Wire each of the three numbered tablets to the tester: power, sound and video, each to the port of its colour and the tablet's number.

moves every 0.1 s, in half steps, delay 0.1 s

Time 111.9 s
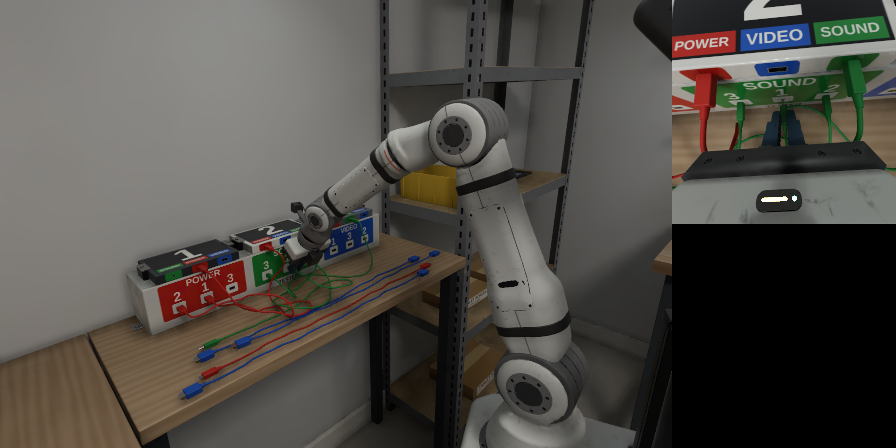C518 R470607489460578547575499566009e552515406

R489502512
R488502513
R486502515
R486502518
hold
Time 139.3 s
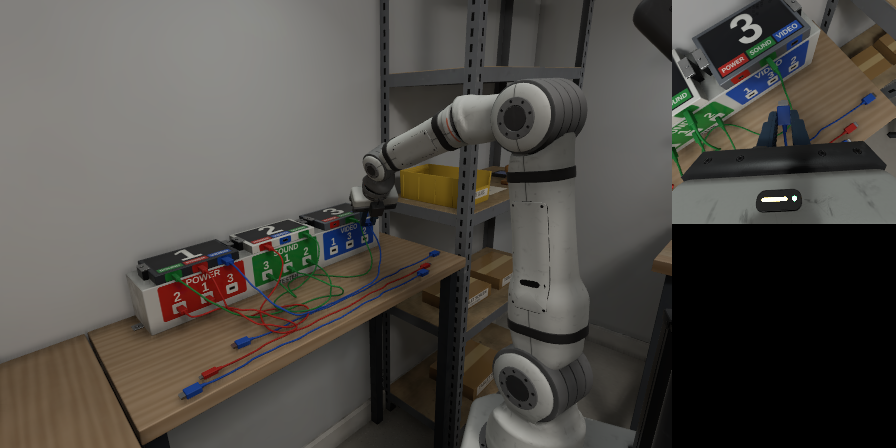C518 R518583505486579560597500523018e572509393

R452556516501450501500
R457570527503454500500
R461578535503458500500
R468570531500474500500
R479552524
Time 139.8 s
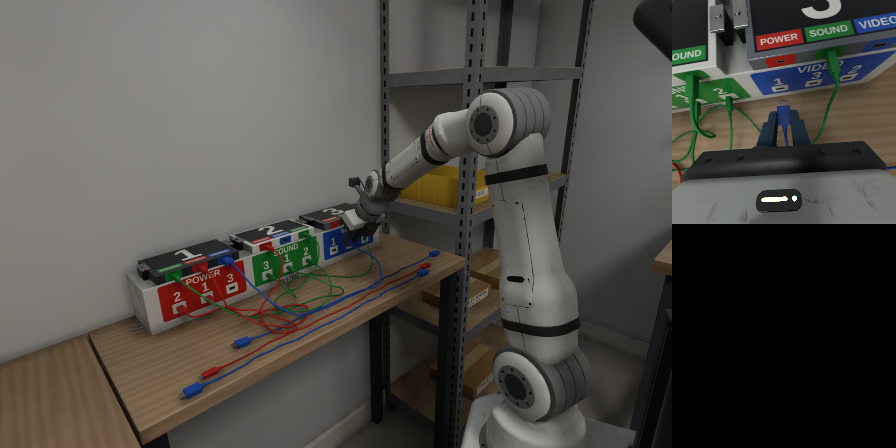C518 R506599510462579548578500563018e566512407

R488528511
hold
hold
hold
R499500501
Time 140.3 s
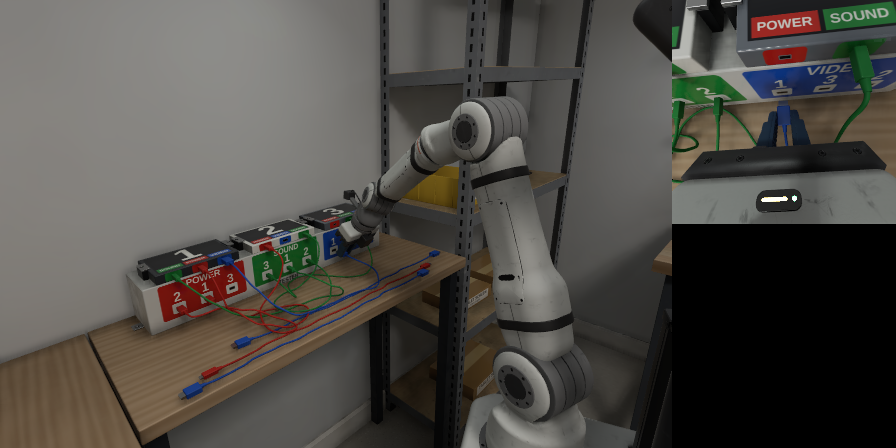C518 R503607514460579547576500565018e563515414

R497500503501498499500
R495500507
R494500508
R492500509501500499500
R492500509
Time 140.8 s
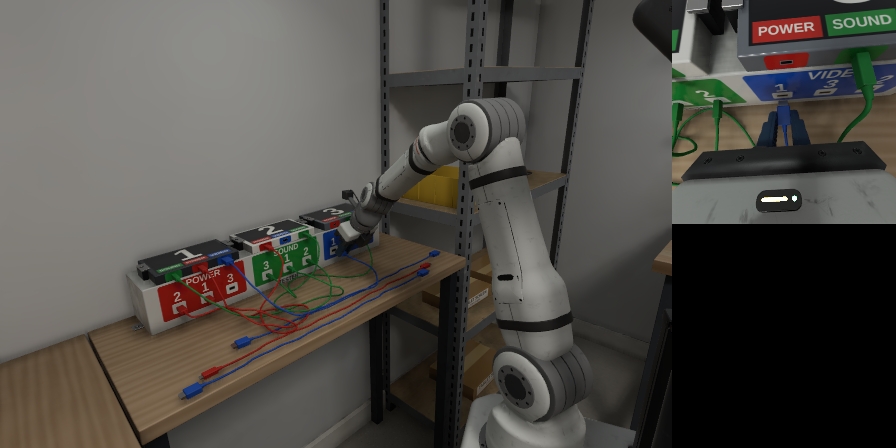C518 R502607515460579547575499566018e562515415

R494500508
R495500507
R494500505
R493500507
R491502511
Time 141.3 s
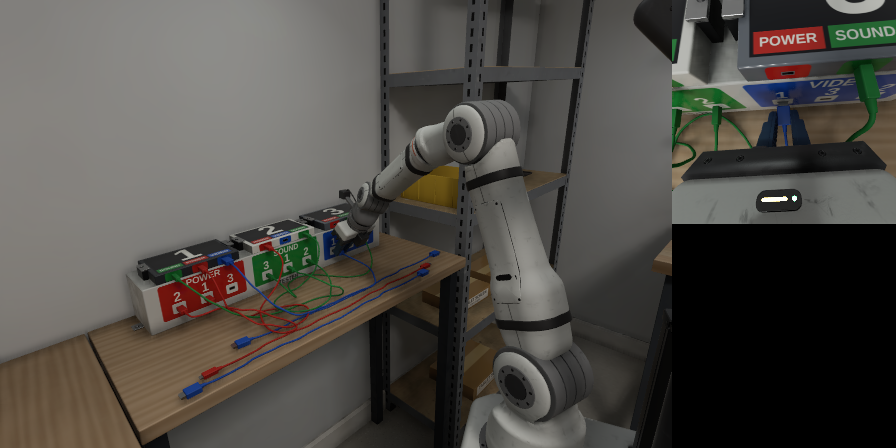C518 R500607517460579547575498566018e561516416

R489502512
R488502513
R488502516
R491502511
hold
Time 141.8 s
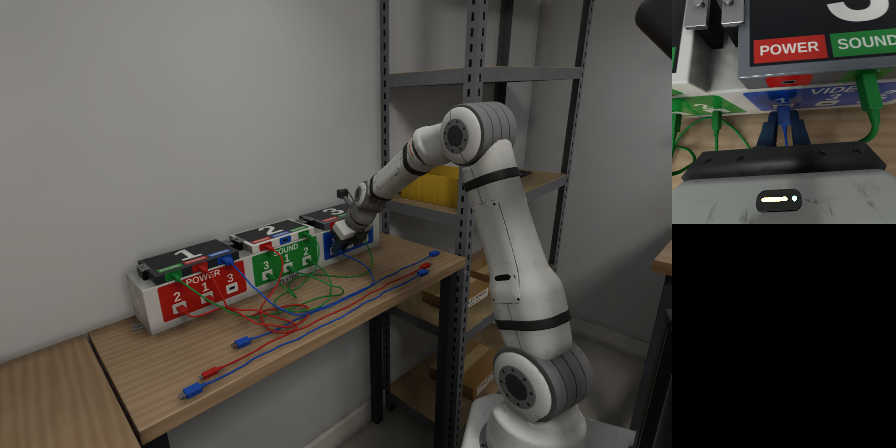C518 R499607518461579547575498566018e560517418

hold
R495500507
R499500501
R500498500
hold
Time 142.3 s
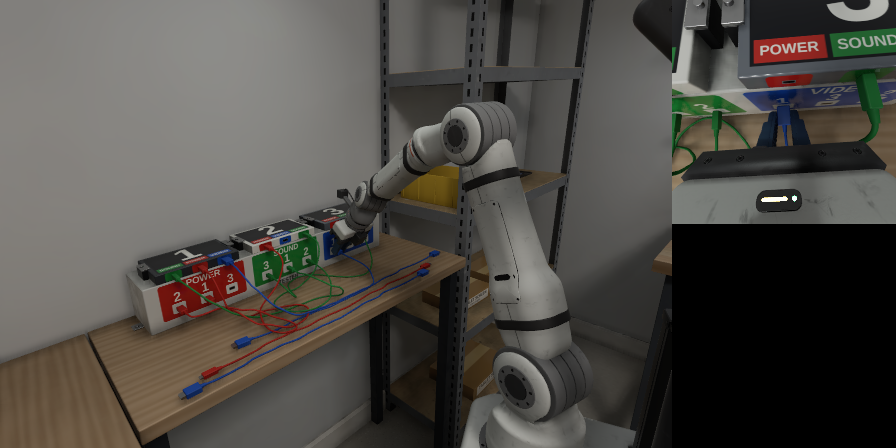C518 R499607518460579547575498566018e560517418

hold
R500498500500500500510
R500498500500500500509
hold
hold
R506486495
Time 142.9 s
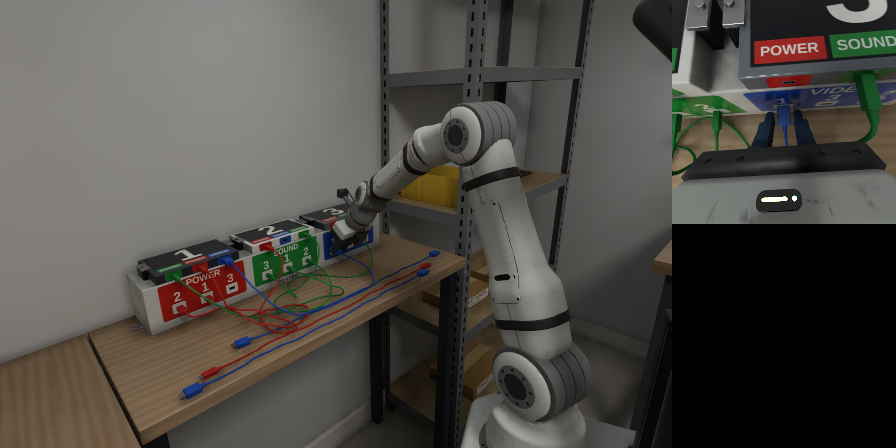C518 R499606518460579547575498566027e560517417

R517462483
R526434466500494500500
R533414452499484499500
R525408438499476499500
R505416421500470497500
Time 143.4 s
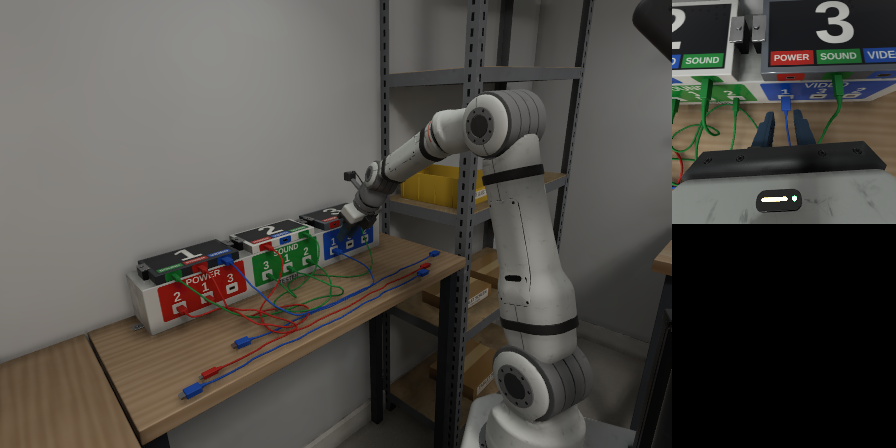C518 R505591510457579544570498572027e566512407

R474440408499464496500
R448466402499462496500
R431486398499460496500
R424496396496456496500
R423502398496454496500
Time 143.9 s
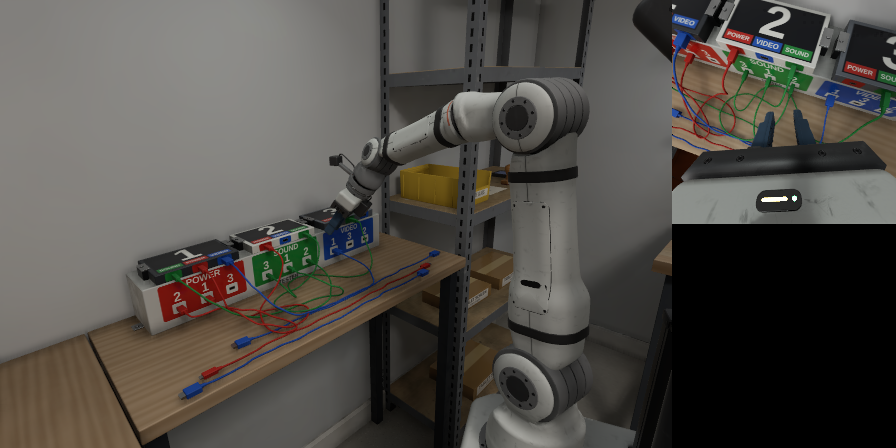C518 R494579484448581527541496591027e572509392

R422502400499454496500
R423500398499454496500
R423500398496454496500
R423502398496454496500
R424502399497454497500
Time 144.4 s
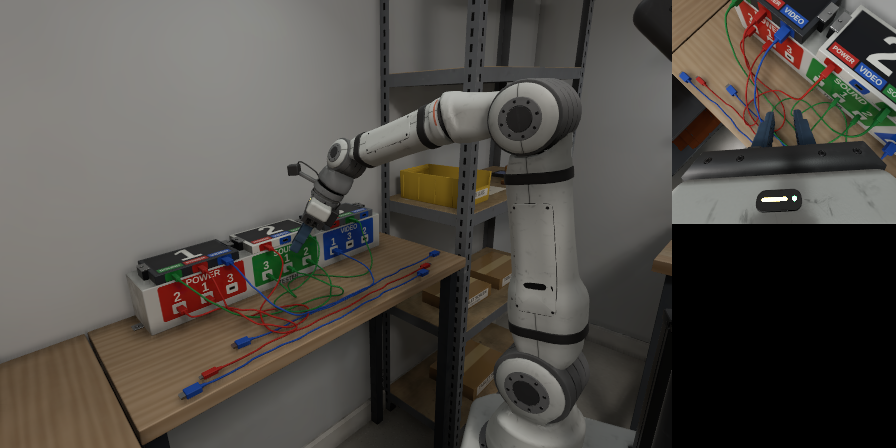C518 R473579456446584503500497600027e570509391

R424504399497456497500
R424508399499458496500
R431528407499460496500
R440556420497464497500
R455586443497468497500
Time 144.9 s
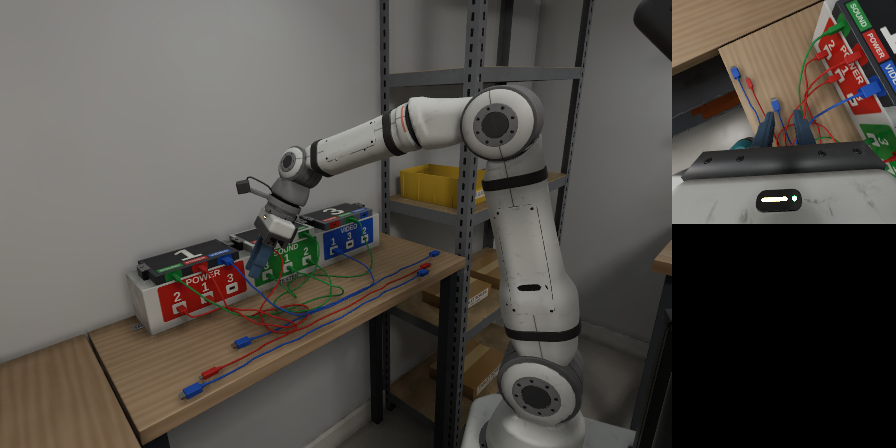C518 R454584430452586482462498592027e560511393

R476608467499474499500
R494604487497482500500
R500582497
R500550500500498500500
R500520500
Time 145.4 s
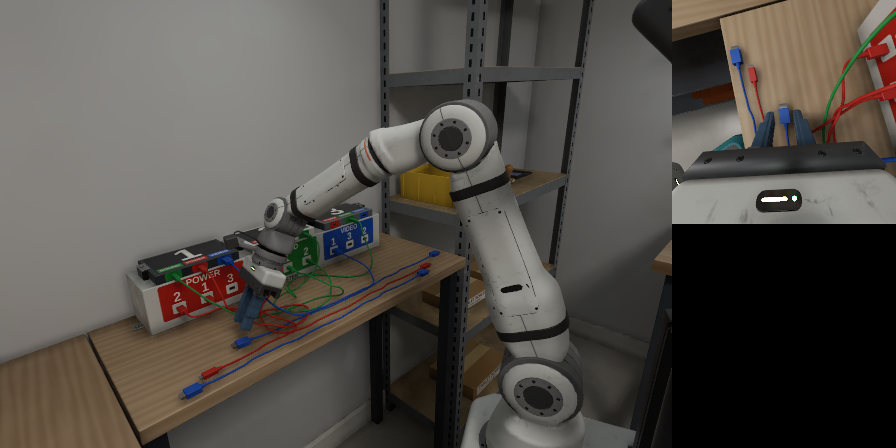C518 R449608424457586473447500585027e547515399

R501504499
hold
hold
R500510500500494500500
R500522500500490500500
R500528500500492500500
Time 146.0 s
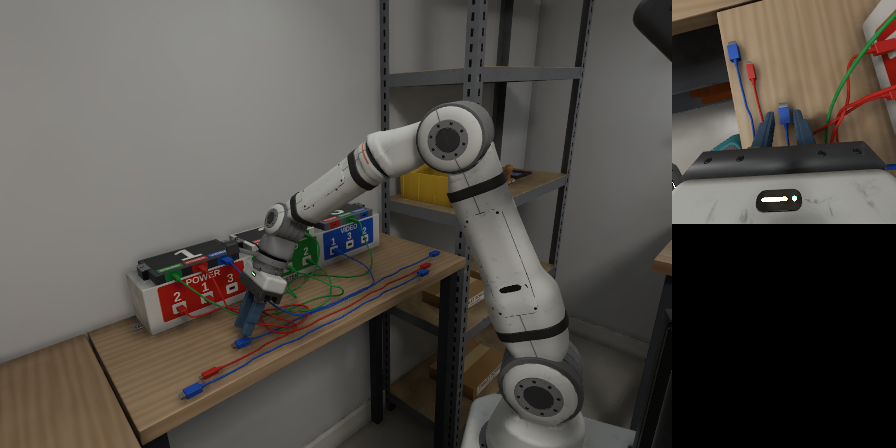C518 R450610424458586472445500584027e545516400

R500526500
R500520500
R500514500
R501508499
hold
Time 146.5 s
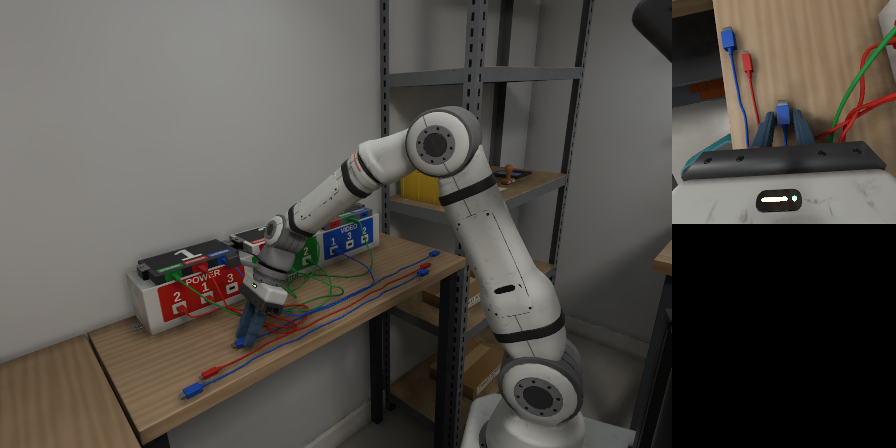C518 R449616424459586471442500582027e542517402

hold
R500502500500500500473
hold
hold
hold
hold
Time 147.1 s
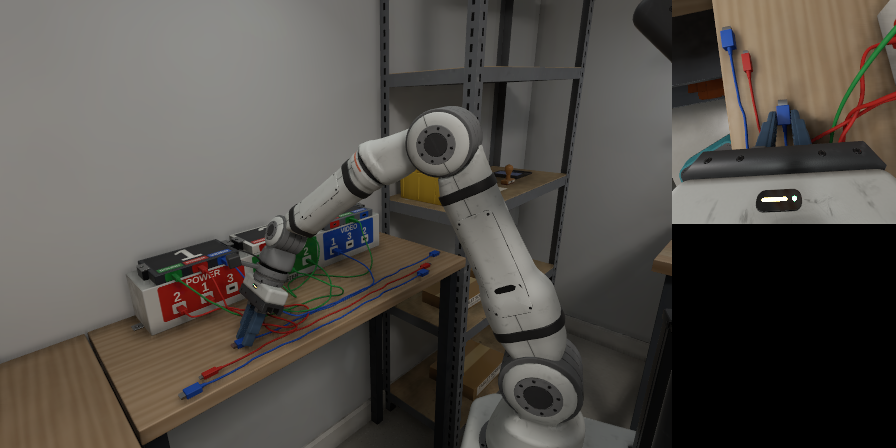C518 R449616424458586471442499582018e542517402

hold
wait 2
R506472495
R513438491499502499500
R530412498500514500500
R545410508500530500500
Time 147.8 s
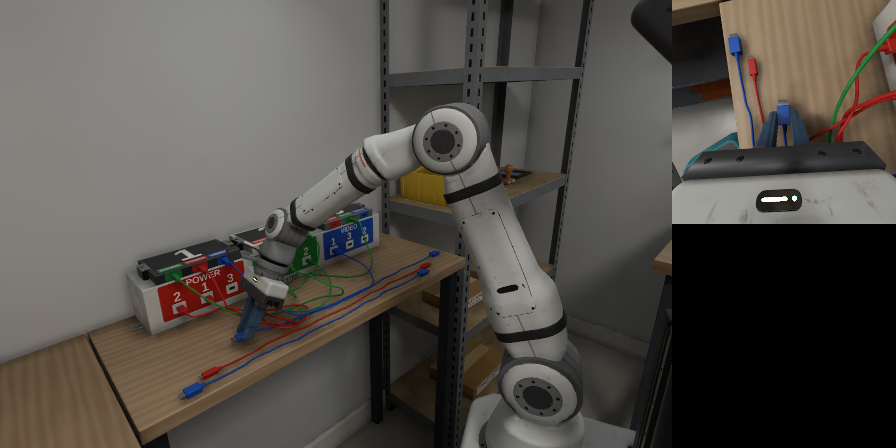C518 R451610423459586471443500582018e546515400

R558426520500542500500
R563446529501550499500
R559462536500554497500
R554468540500554500500
R551474546500552500500
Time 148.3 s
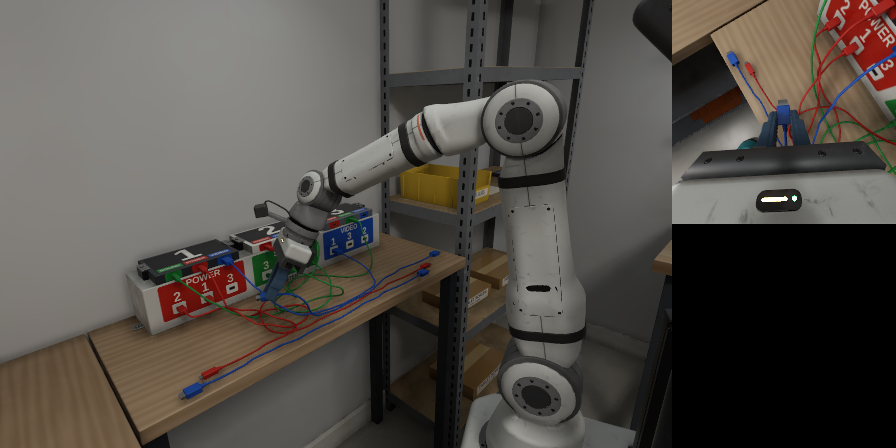C518 R465592429451586490479500598018e568509388

R550476547501552499500
R545478551501554499500
R544478552500554500500
R543478558500554500500
R542480562500554500500
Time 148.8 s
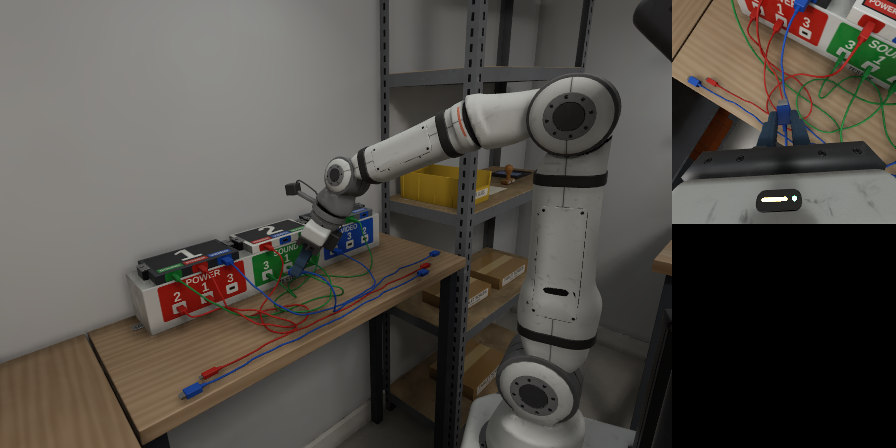C518 R479585442451586515529500596018e579508381

R535480570501554499500
R526482581501552499500
R499488595500544500500
R472498605500534500500
R448516605500520500500
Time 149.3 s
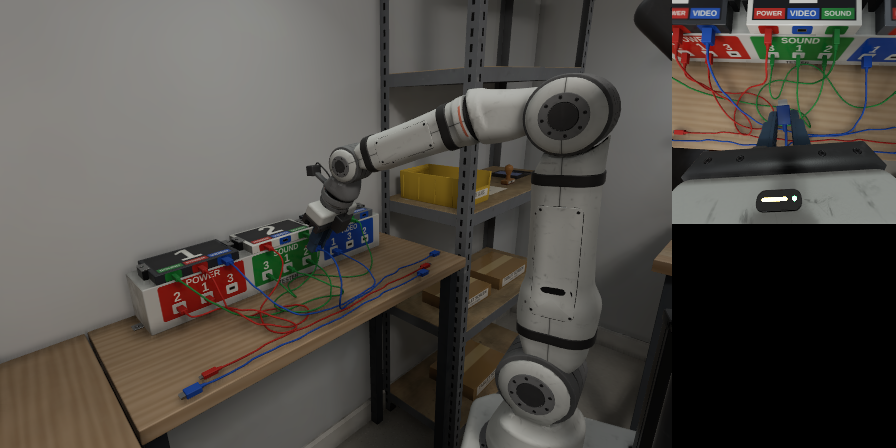C518 R486580463463586535569500572018e576508384

R439528594
R445532573
R459528550
R479516524
hold
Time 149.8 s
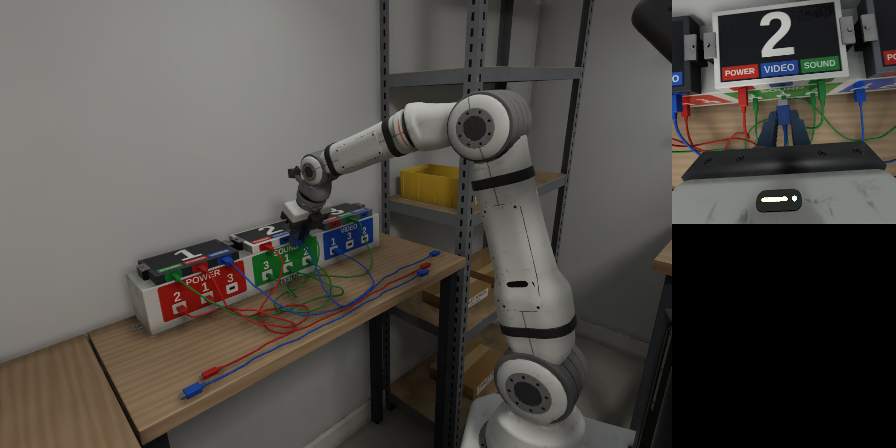C518 R473587486467586538576500565018e557512401

hold
hold
hold
hold
R497500503
R493500507503498500500
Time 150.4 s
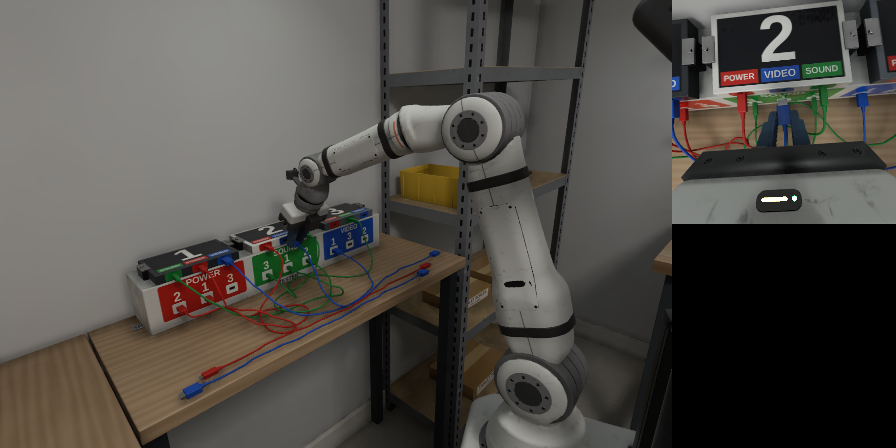C518 R472587486467586538576500566018e557513402

R492500509504498502500
R492498509
R492498509501500501500
R493500507
R494500505
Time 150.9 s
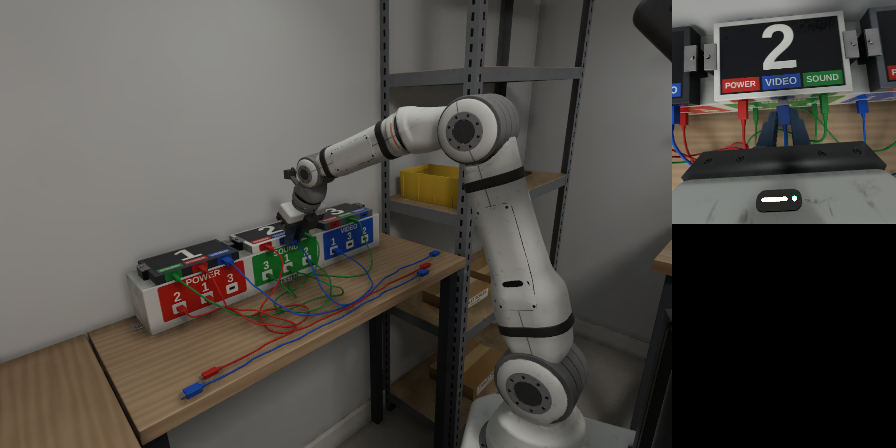C518 R470587489465585540575499566018e555513404

R495500507
R492500509
R489500512
R488500513
R485502516
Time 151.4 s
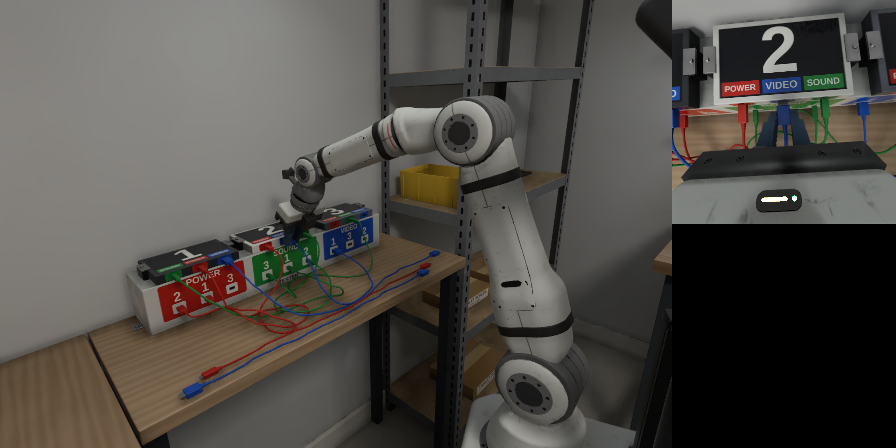C518 R469587490466586539575499566018e554514405

R485502516
hold
R497502503501500501500
R500502500501500501500
hold
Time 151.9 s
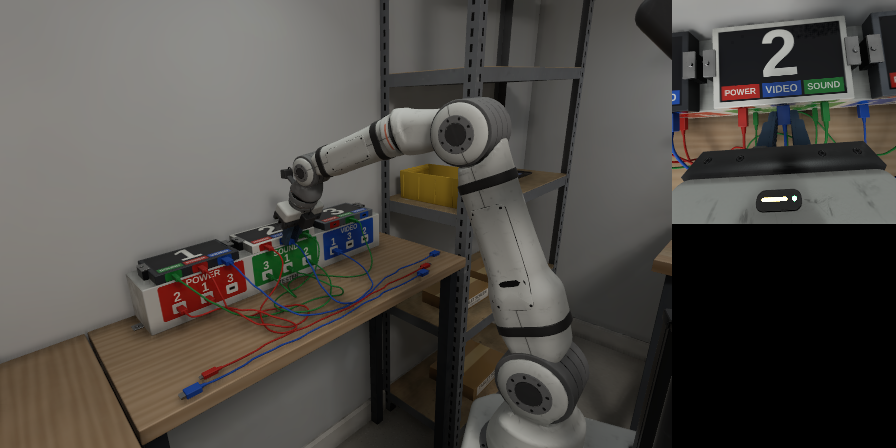C518 R468587491466586539575499566018e553514406

hold
hold
hold
R500500500501500501500
R501500499
hold
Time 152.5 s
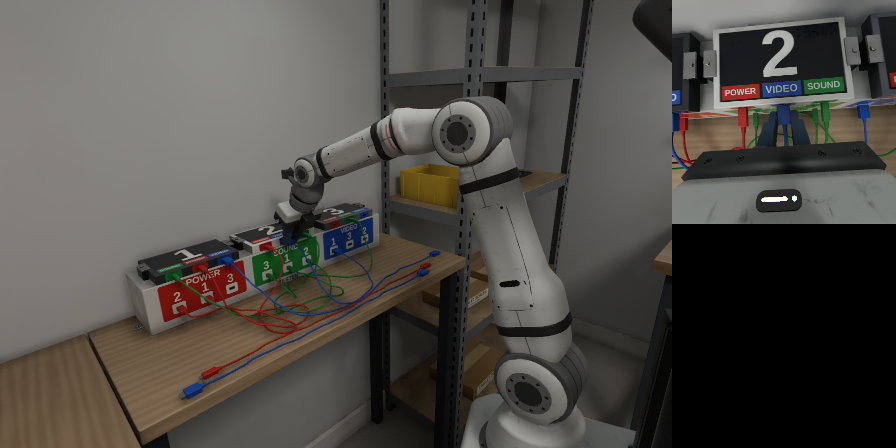C518 R468587491465585540575500566018e554514405

hold
R501498499499500499510
hold
hold
hold
hold
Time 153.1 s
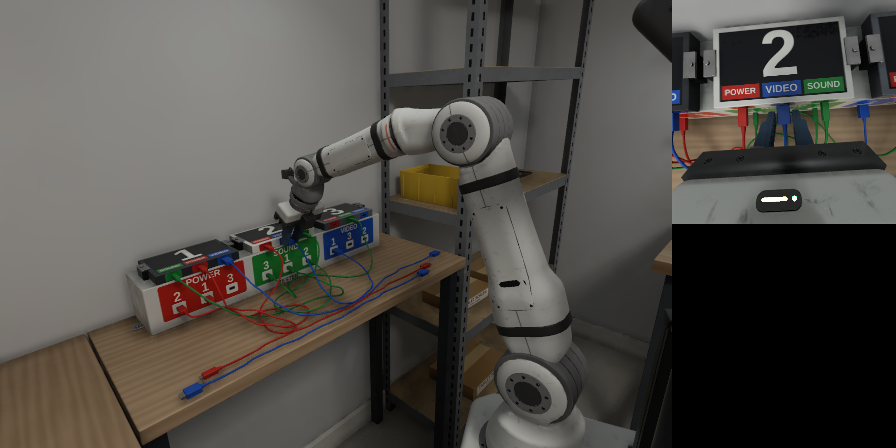C518 R468587490466585540575500566027e554514405

hold
R509492489500502500500
R529478469501504501500
R559466461503512500500
R591462470501524499500
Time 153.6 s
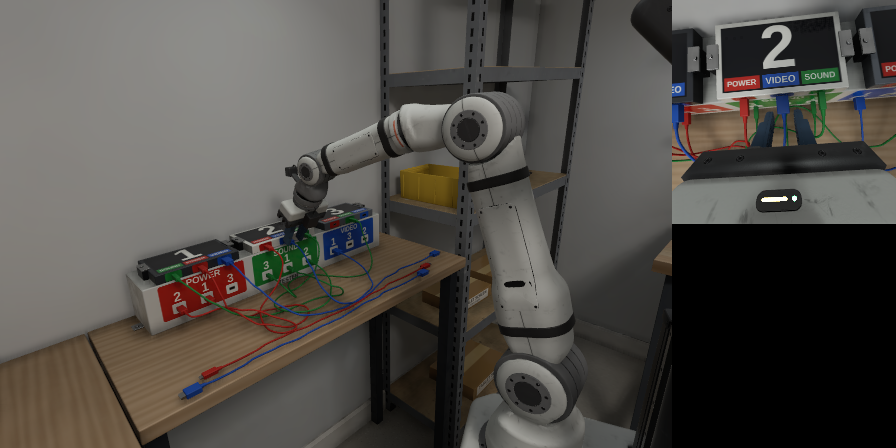C518 R473584486466585541577499564028e557513402

R611470498501536499500
R620482530503542500500
R620494554503546500500
R618500564501550499500
R618500564503552497500
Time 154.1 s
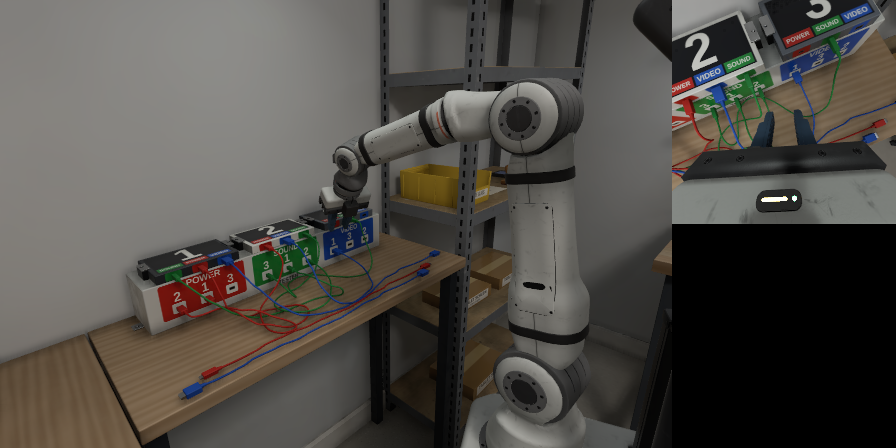C518 R503579491483584552594499533028e570509391

R617500565504554499500
R617498565504556499500
R615500564503556497500
R615500564503556497500
R615500564504556499500
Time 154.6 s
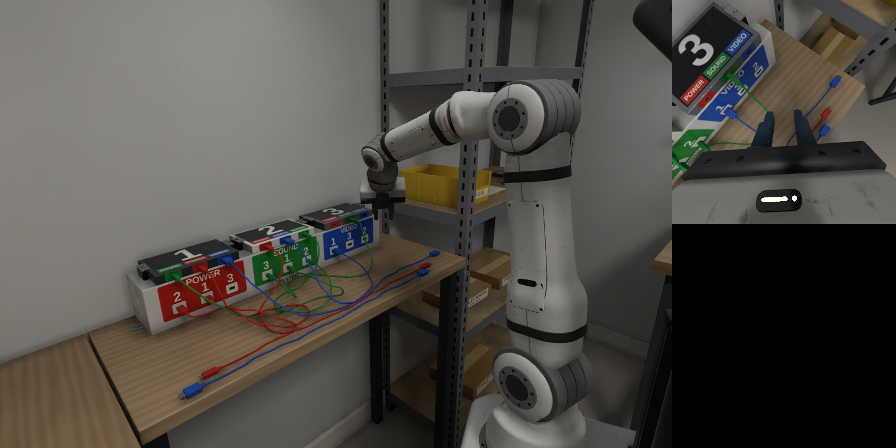C518 R535579508511582556599498483028e571509395

R617502565504554499500
R618504564504552499500
R608524559504548499500
R593556551504544499500
R567586537501540499500
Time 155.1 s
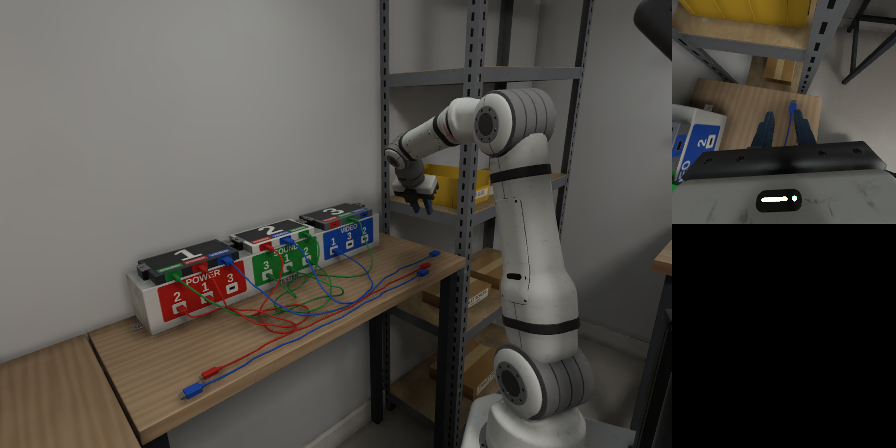C518 R565582524536581547580499440028e570512408

R539610519501534499500
R514608506501524499500
R504586502
R501554499
R500522500
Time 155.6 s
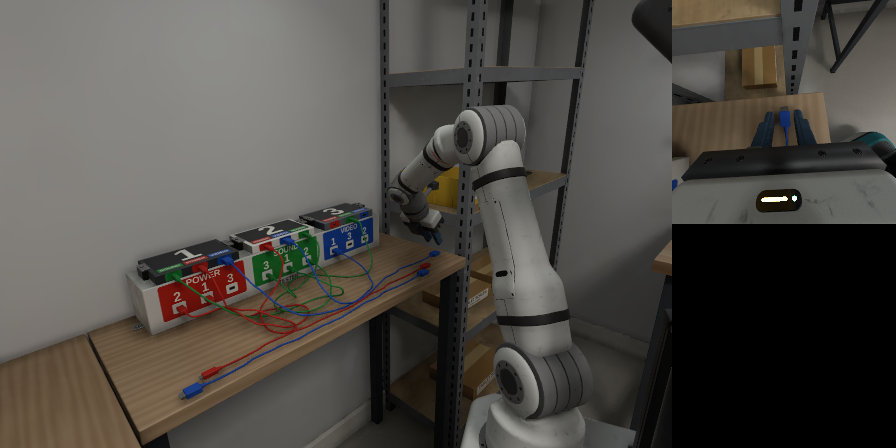C518 R572608528546580539565500424028e567519424

R499504499
hold
hold
R500510503
R500522503500496500500
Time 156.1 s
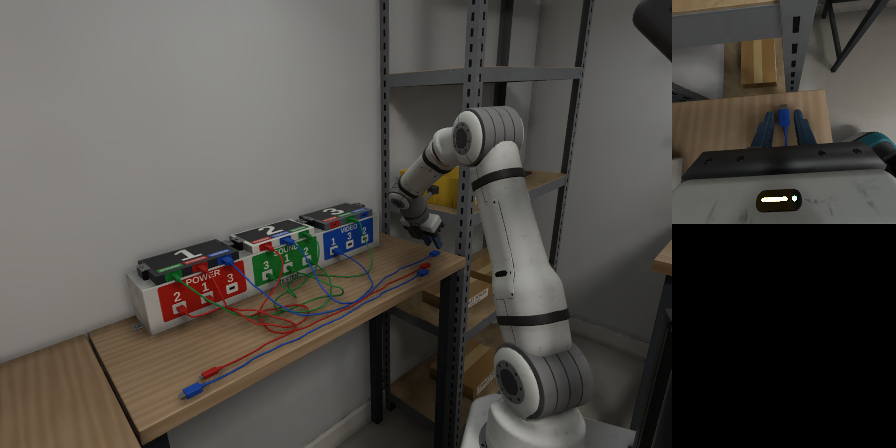C518 R572609528546580539565500424028e567519425

R501528501
R501526499
R500522500
R500514500
R500506500
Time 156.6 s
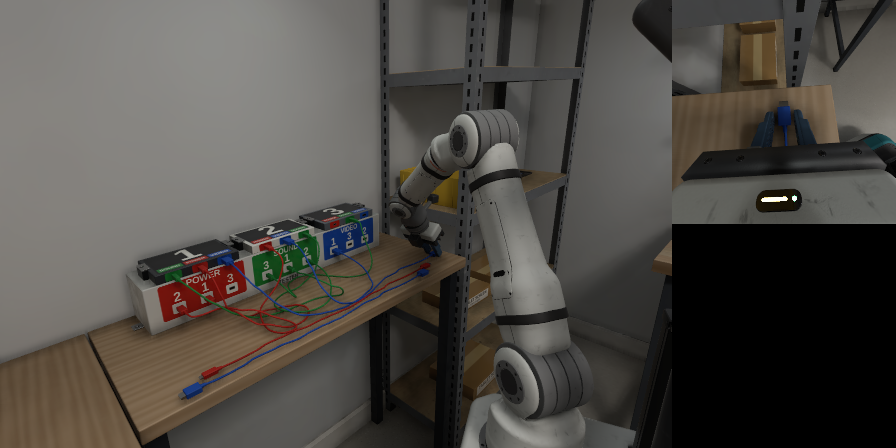C518 R572616528545580540566500425028e566520428

hold
hold
R500502500500500500472
hold
hold
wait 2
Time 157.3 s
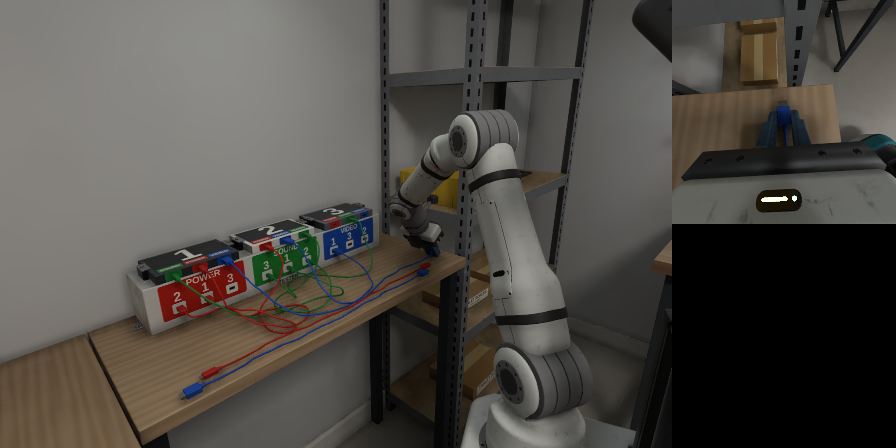C518 R572616528545580540567500425018e566521428

hold
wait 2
R487480485
R472458474500496500500
R462446469500478500500
R462450475500460500500
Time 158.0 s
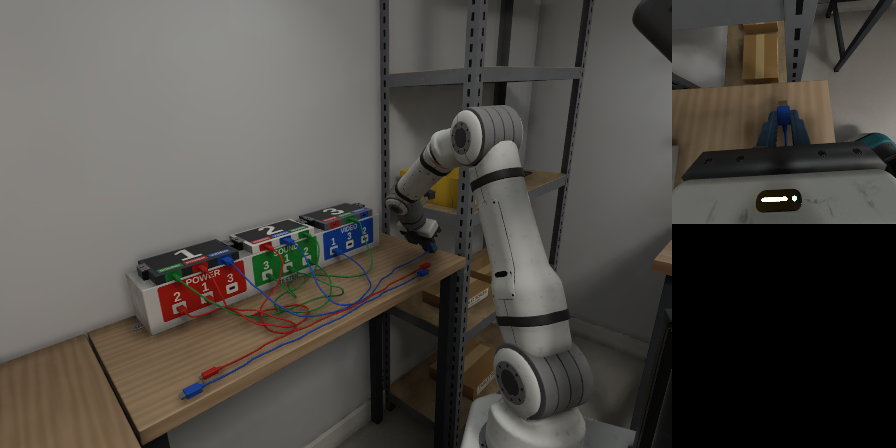C518 R568610524544580542569500428018e566519424

R460456479501450501500
R461464484501450501500
R461470489500450500500
R458474495500450500500
R456480499501450501500
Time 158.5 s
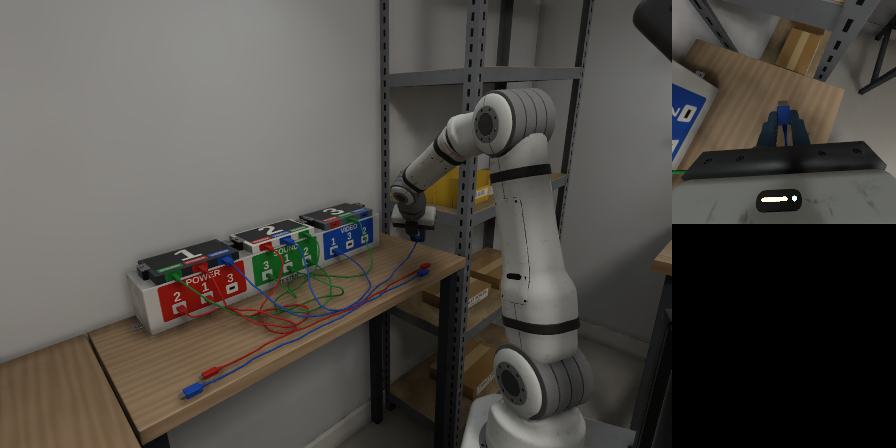C518 R557600520521579557594500466018e570512408

R456486504501450501500
R454492509501450501500
R452498513501448501500
R455504516501450499500
R458506519501450499500
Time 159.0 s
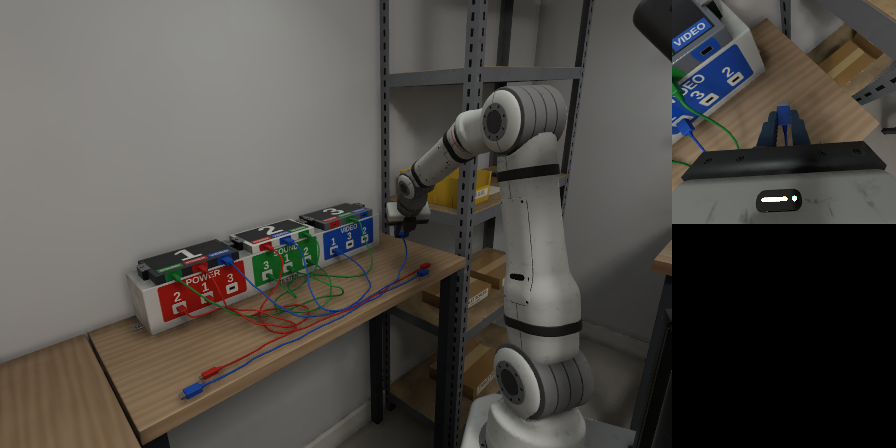C518 R545597522492579561599501512018e572511405

R456510520501450501500
R457514524501452501500
R456518529503450500500
R454524533503450500500
R460528536501464501500
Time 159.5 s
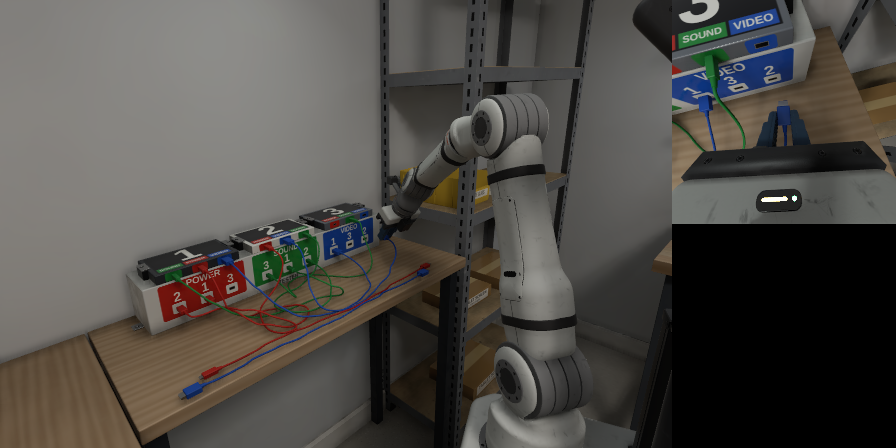C518 R533601528466578552583500555018e571514415

R465530533501480501500
R478520520
hold
R500498500
hold
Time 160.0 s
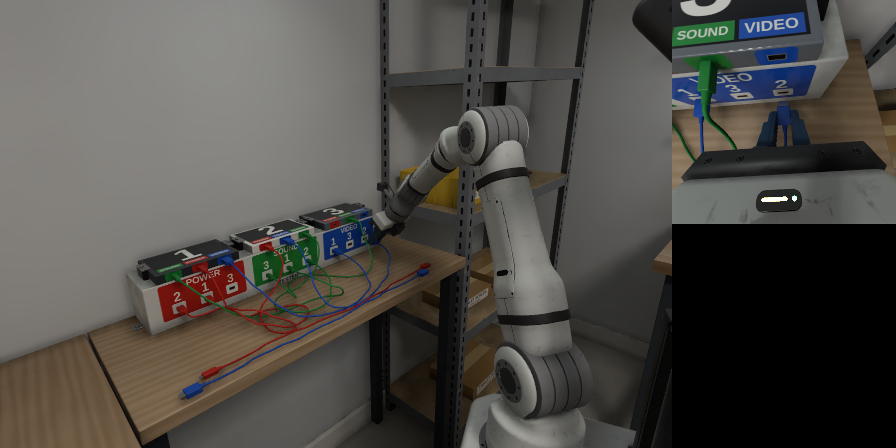C518 R527607534458577548575500566018e569519426

hold
R498500504
R495500507503498500500
R492500509
R492500509503500500500
R492502509501500501500
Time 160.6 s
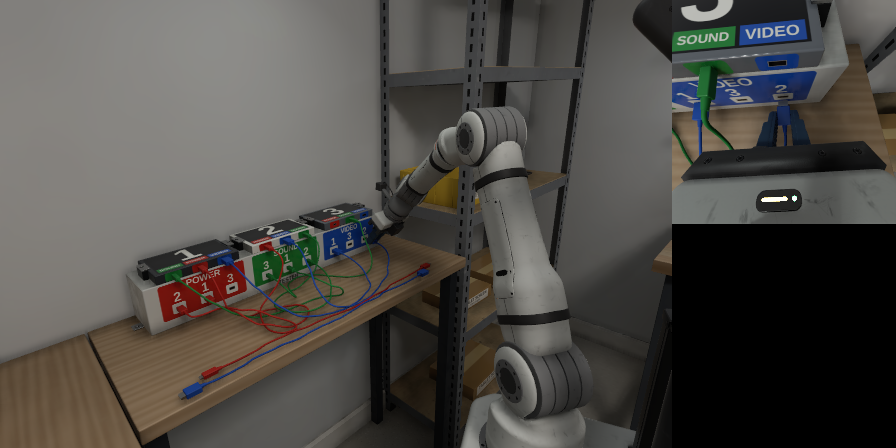C518 R526606536458577549575499566018e569519426

R494500508
R495500507
R494498505
R493498507
R491498511
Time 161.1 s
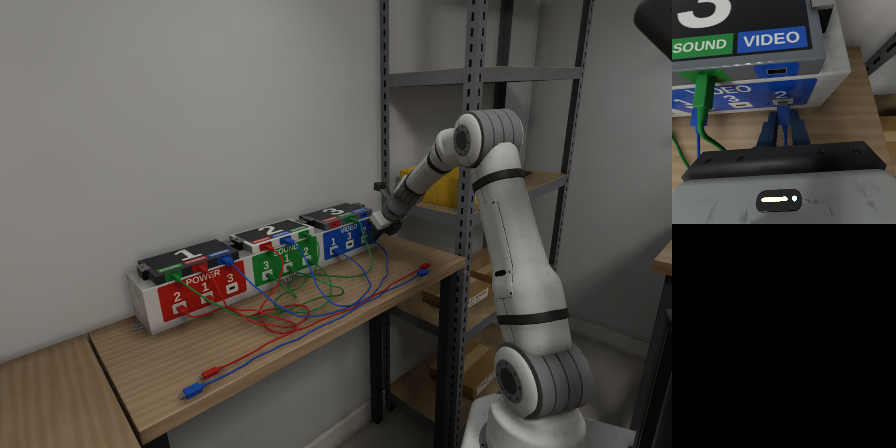C518 R524607538458577549575499566018e568520428

R488500513
R486500515
R483500517
hold
R488502513
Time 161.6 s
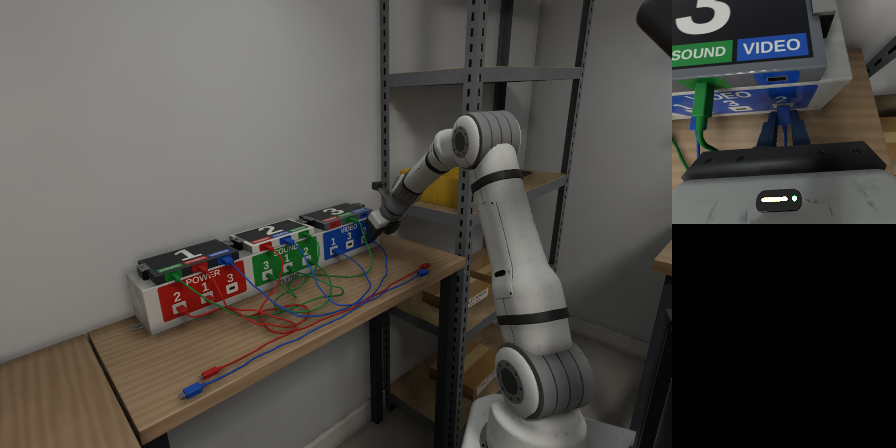C518 R523607539458577548575499566018e567521430

hold
hold
R494500505
R499498501
hold
hold
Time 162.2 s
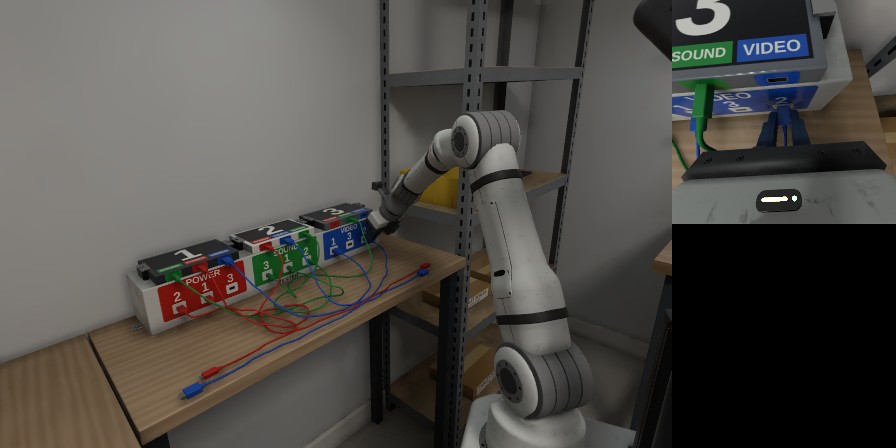C518 R523607539458577549575499566018e567521429

R499498501501500501510
R499498501501500501507
hold
R500498500
R503496495
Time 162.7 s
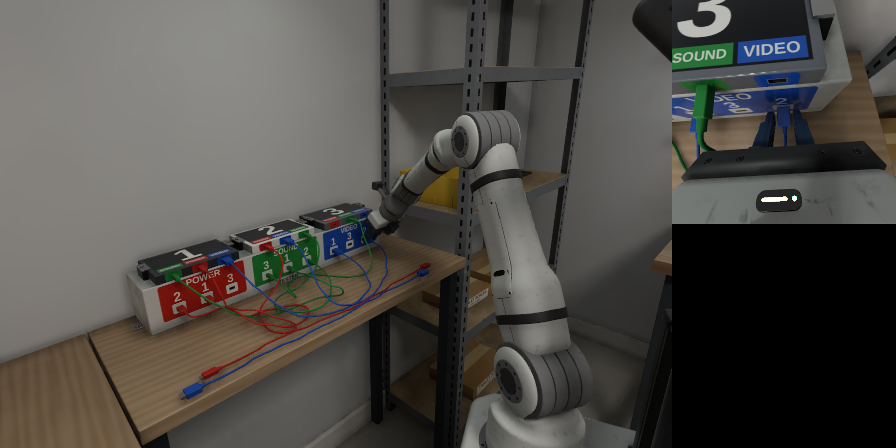C518 R523607539458576549575499566025e567521429

R515486481500502500500
R530476468500510500500
R541472459500526500500
R544474459499540499500
R538480464497546500500
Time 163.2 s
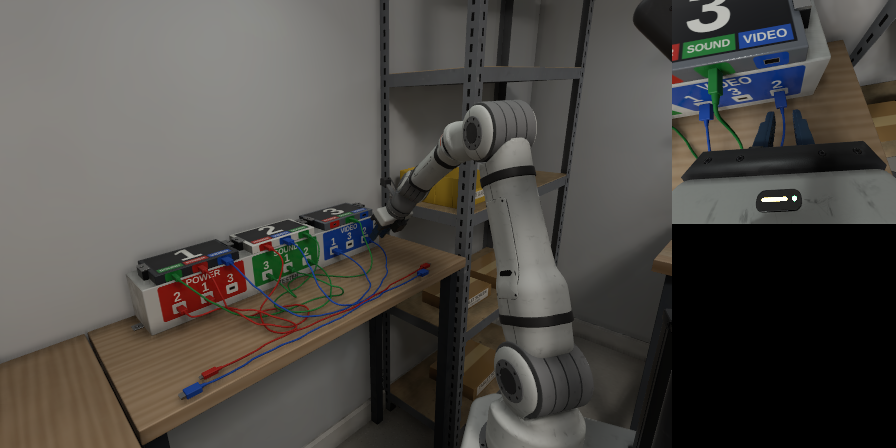C518 R530602532465576554583500555025e570517421

R534486469497544500500
R533490474497544500500
R531490475497544500500
R531492475497544500500
R536494474497548500500
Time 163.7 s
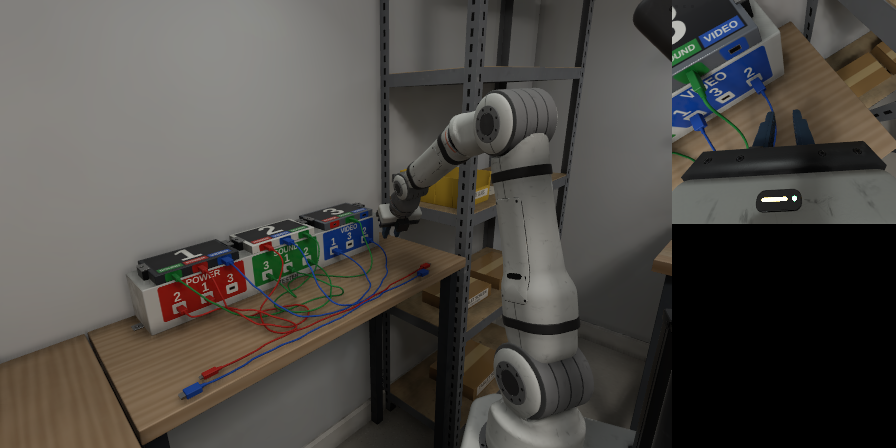C518 R539598524489577562599501517025e571512408

R537496472499550499500
R537496472499552499500
R537496472500552500500
R539500471499550501500
R540504470497550500500
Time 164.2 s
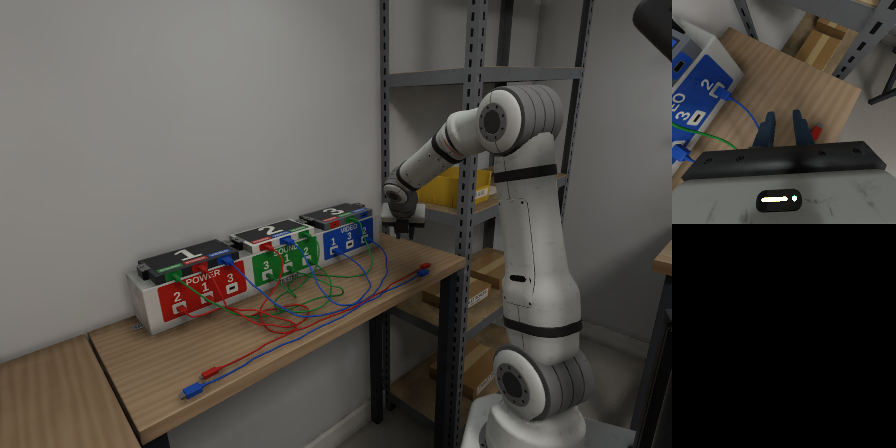C518 R549597516518578560596501471025e570511403

R540508470497550500500
R539518468497550500500
R537532470497550500500
R528542478497542500500
R515546490500528500500
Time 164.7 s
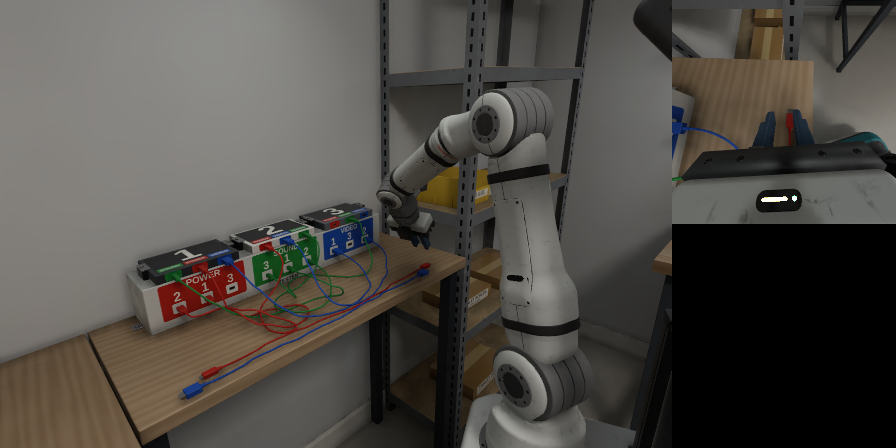C518 R559603508542580544573500431025e568512406

R506538495500514500500
R500520497
hold
R500500500500500500500
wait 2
R497510500499498501500
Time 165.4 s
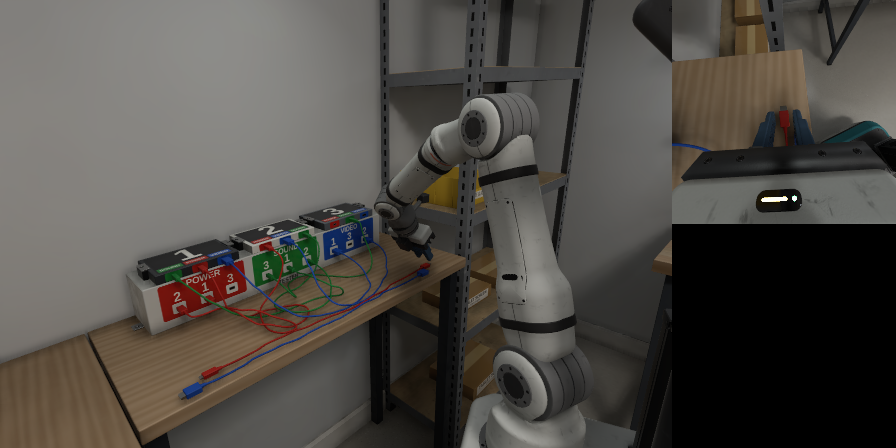C518 R560609507546580539565500424025e566514411

R497522500
R497528500499498501500
R499526499
R500520500
R500514500
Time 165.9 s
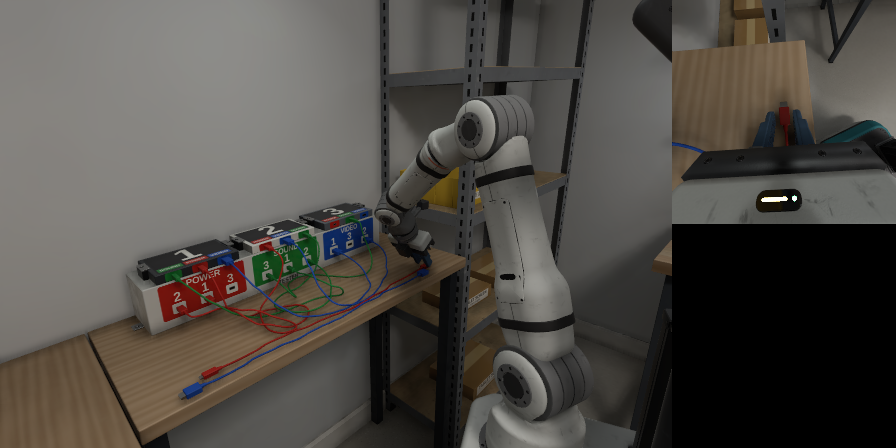C518 R560614507544581539567500425025e565514414

R500508500
hold
hold
R500502500500500500475
hold
hold
